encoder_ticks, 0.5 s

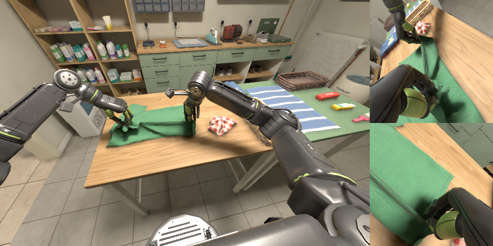R joints 72 32 -62 98 57 -97 55, 518 -127 57, -25 0 -97, 97 1 -25, 0, tips 15 50 120, 25 54 126, 3 55 126, -12 48 122, -28 49 109. L joints 77 40 -62 77 105 -84 -54, 527 166 89, 1 0 -100, 0 100 0, 0, tips 17 -45 122, 22 -61 126, 3 -59 125, -12 -53 122, -27 -54 110. Torso joints 299. Base. Head -12 45. Camera 103 -17 470, 69 -15 -71, -21 -98 0
2863,2413,1347,3163,2699,941,2669,0,15,50,120,25,54,126,3,55,126,-12,48,122,-28,49,109,2922,2500,1343,2929,3246,1088,1433,0,17,-45,122,22,-61,126,3,-59,125,-12,-53,122,-27,-54,110,299,0,0,2048,1912,2560

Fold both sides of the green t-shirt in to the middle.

2852,2401,1336,3122,2688,964,2647,0,19,71,108,19,34,116,4,45,121,-12,48,122,-27,49,109,2903,2478,1315,2871,3240,1120,1377,0,20,-70,108,20,-40,118,4,-49,121,-12,-53,122,-27,-54,110,300,0,0,2048,1912,2560
